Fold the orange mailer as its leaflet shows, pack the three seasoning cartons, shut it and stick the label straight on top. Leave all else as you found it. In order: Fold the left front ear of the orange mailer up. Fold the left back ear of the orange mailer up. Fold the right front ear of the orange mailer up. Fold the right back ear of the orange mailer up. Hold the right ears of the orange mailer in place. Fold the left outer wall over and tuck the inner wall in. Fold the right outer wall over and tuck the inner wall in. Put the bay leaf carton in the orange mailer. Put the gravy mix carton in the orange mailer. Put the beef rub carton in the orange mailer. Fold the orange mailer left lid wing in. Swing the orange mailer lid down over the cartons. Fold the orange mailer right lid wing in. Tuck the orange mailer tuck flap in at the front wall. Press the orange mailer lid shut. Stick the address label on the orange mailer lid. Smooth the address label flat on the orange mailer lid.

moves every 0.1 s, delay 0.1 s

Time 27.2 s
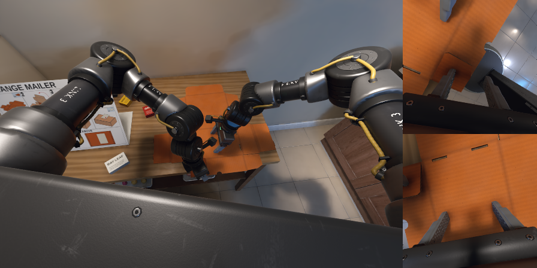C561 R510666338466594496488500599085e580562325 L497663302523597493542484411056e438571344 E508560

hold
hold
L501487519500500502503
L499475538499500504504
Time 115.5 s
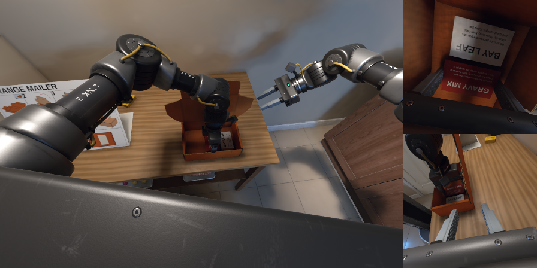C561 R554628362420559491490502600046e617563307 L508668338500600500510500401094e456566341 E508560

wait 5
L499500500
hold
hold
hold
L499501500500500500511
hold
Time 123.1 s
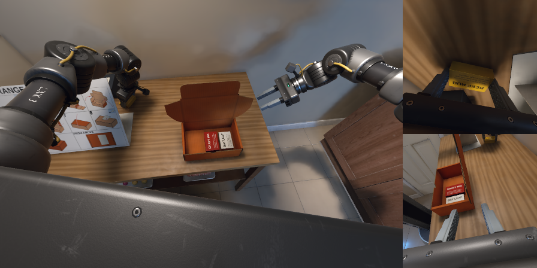C561 R555629362420559491490502600046e617563307 L398668399462591514464500407075e412570341 E508560

hold
L500496499500499500497
L504478498500498500500
L510458495500497500497
L523450489500496500500
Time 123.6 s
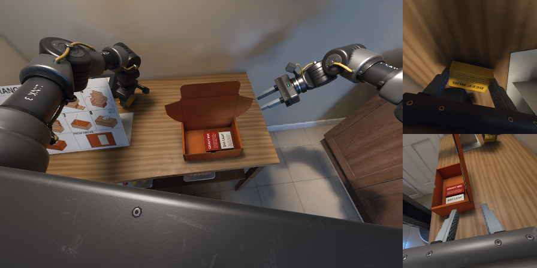C561 R555629362420559491490502600046e617563307 L399663399462591514466500406074e411568341 E508560

L536455481500495500500
L545460478500495500500
L548461476500495500500e513466506
Re500500499 L547463473499495500500e520458506
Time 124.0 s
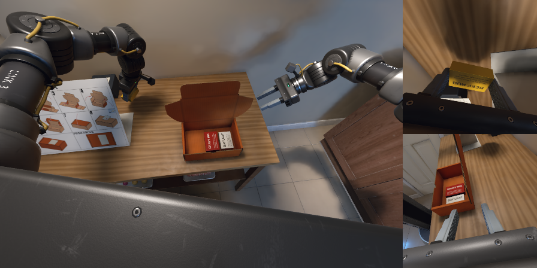C561 R555629362420559491490502600046e617563307 L414644392461591512472501404074e409552343 E508560

L543465467499495500500e523453504
L538471457499494500500e520455501
L532476449500494500500e517456498
L526483442499494500500e513464497
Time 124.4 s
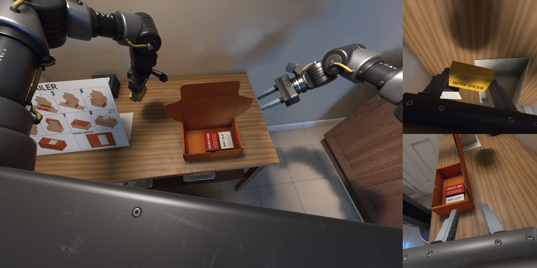C561 R554629362420559491490502600046e617563307 L427634380461591510477501403074e414539343 E508560

L521488439499494500500e513472497
L518491437499494500500e513477497
L518491437499495500500e514481497
L518490437499495500500e519482497
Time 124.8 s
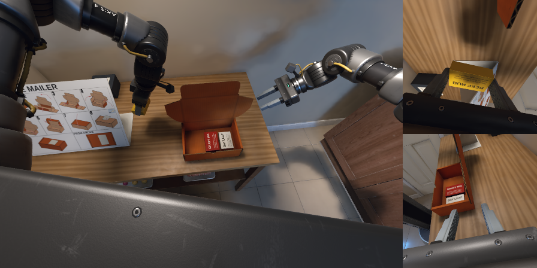C561 R555629362420559491490502600046e617563307 L436629357460591507484501401074e419527342 E508560

L518491438499495500500e526482497
L520492437499494500500
L524494441499494500500
L535500452499493500500
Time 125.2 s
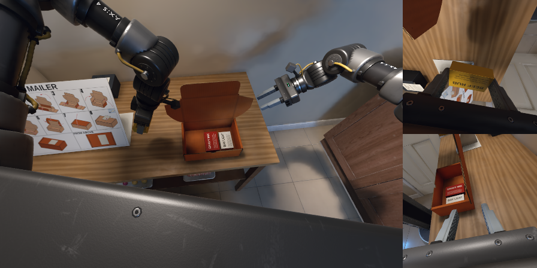C561 R555628363420559491490502600046e617563307 L443626334460591505491501400074e428520341 E508560

L547507468499493500500
L555515488498493500500e555516498
L559520505499494500500e552519497
L558522515499495500500
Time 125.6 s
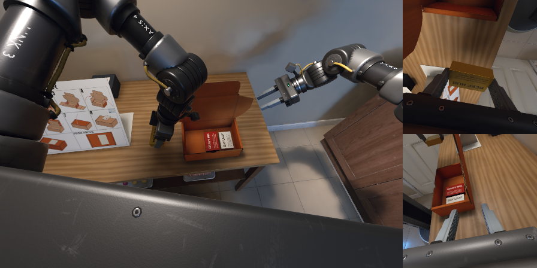C561 R555629363420559491490502600046e617563307 L460629324459591500500500400074e445523341 E508560

L557522518500495500500
L556522518500495500500
L556524518500495499500
L549531517500496499500
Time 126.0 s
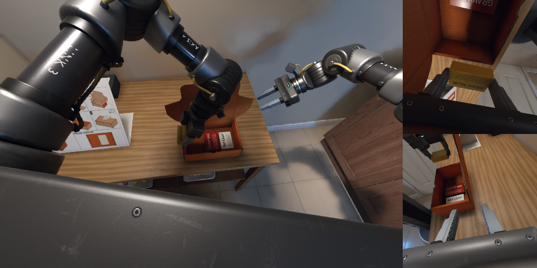C561 R555629362420559491490502600046e617563307 L485639332459591496507499400074e468535338 E508560

L537540516501497499500
L516551512501498500500
L498556508
L491552504e498549499
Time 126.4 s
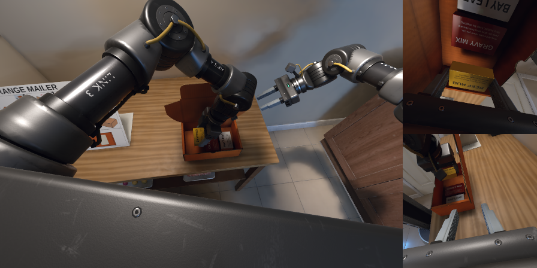C561 R554629363420559491490502600046e616563307 L493653336459591495511499401074e476546335 E508560

L494542501e495542498
L498524500e498525498
hold
hold
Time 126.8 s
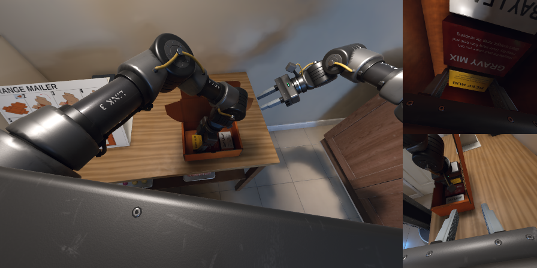C561 R555628362420559491490502600046e617563307 L492667337459591495511500401074e476562333 E508560

L500500499
hold
hold
L499500500500500500511
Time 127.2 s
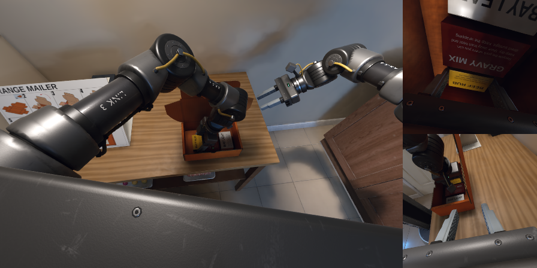C561 R555628362420559491490502600046e617563307 L492667337459591495511500401074e476562333 E508560

hold
hold
L500500500
L501497500500500499500
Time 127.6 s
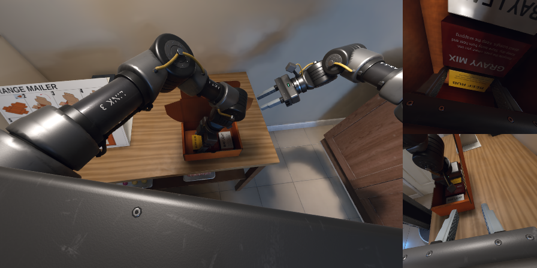C561 R554628362420559491490502600046e617563307 L492667337459591495511500401085e476562334 E508560

L502480499500500496500
L503460497501500491500
L502446496502500486500
L498445494502500483497
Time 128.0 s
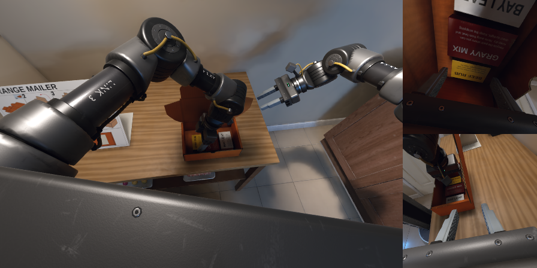C561 R554629362420559491490502600046e617563307 L493657336466594496510500401085e471556336 E508560

L483458491501500481500e432461519
R497500500500500500495 L467471489501500481494
R485499499 L454483487501500481500
R471497497500500500490 L450489488501500482496
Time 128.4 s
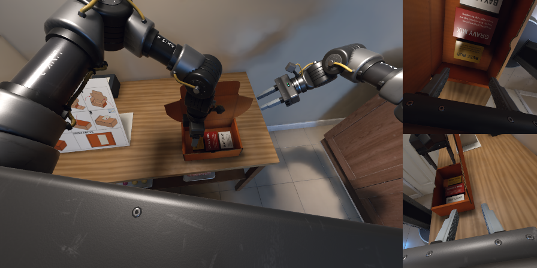C561 R553628362420559491490502600041e616564307 L483642332492600500510500401078e439539345 E508560

R461495496 L447491491501500482500
R460495496500500500495 L448489497501500482496
R461495496 L452484509502500482500e392501470
R461496496500500500495 L457480521502500481496e399498459
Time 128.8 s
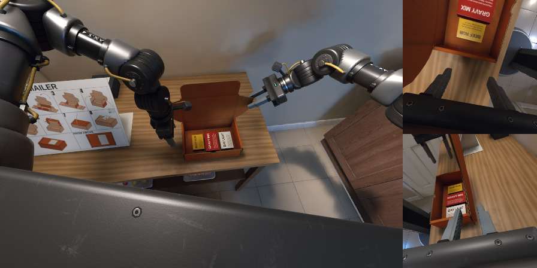C561 R540627361420559491490502599031e615566308 L466638330513599501510500400070e410540343 E508560

R461496496 L464479532502500481500e413500454
R464496497500500500474 L471481540501500481496
R476498497 L483488549501500481500
L493493555502500481496
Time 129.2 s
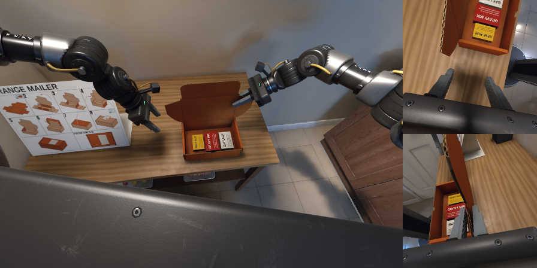C561 R526626360420559491490502599005e611569310 L453631343538593503510499400062e376540327 E508560

L500497558502500482500
R502500501 L502499555502500483500
L503499538502500488500
hold
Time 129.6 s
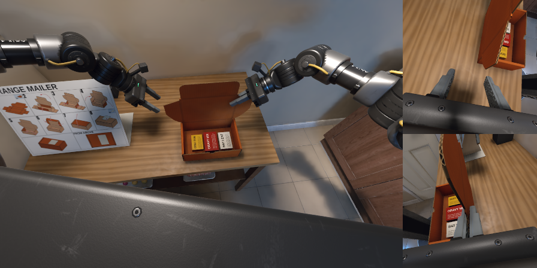C561 R525626360420559491490502599003e609569310 L452630365559580505509499400058e369548322 E508560

L501500502
hold
hold
hold
